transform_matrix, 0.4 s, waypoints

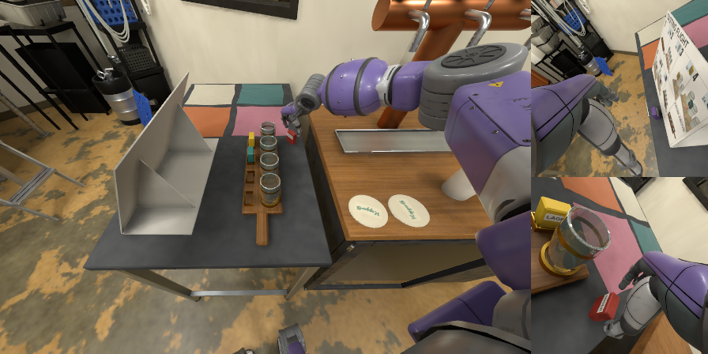R 674 -327 912, 6 -25 -97, 97 24 0, 38, tips 15 10 124, 15 83 125, 6 44 74, -10 40 66. L 450 300 1183, 0 0 -100, -100 0 0, 96, tips 15 12 123, 21 -106 124, 4 -106 125, -13 -107 122. Base. Head -20 50. Camera 153 -26 1325, 61 -22 -77, -34 -94 0
right matrix: -0.232 0.971 0.058 0.674 0.938 0.239 -0.252 -0.327 -0.259 -0.004 -0.966 0.912; gripper: 0.038; thumb: 0.015 0.010 0.124; index: 0.015 0.083 0.125; middle: 0.006 0.044 0.074; ring: -0.010 0.040 0.066
left matrix: -0.002 -1.000 0.003 0.450 -1.000 0.002 -0.002 0.300 0.002 -0.003 -1.000 1.183; gripper: 0.096; thumb: 0.015 0.012 0.123; index: 0.021 -0.106 0.124; middle: 0.004 -0.106 0.125; ring: -0.013 -0.107 0.122
base: 0.000 0.000 0.000
head: -0.348 0.871

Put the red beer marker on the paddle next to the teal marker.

right matrix: -0.232 0.971 0.059 0.673 0.938 0.239 -0.252 -0.328 -0.259 -0.003 -0.966 0.897; middle: 0.006 0.043 0.073
head: -0.349 0.869
